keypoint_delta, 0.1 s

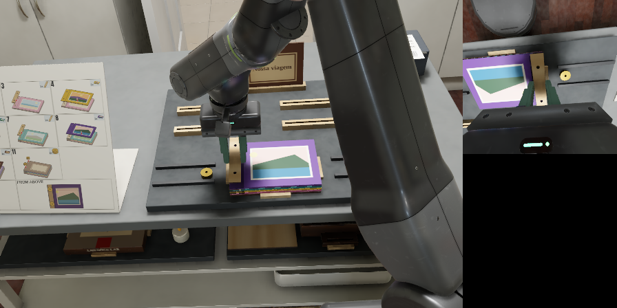R -45 633 660, 0 100 0, -100 0 2, 23. Base. Camera 1586, -6 69 72, 100 8 0

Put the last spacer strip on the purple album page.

R499508499478500501523500500 B500500500
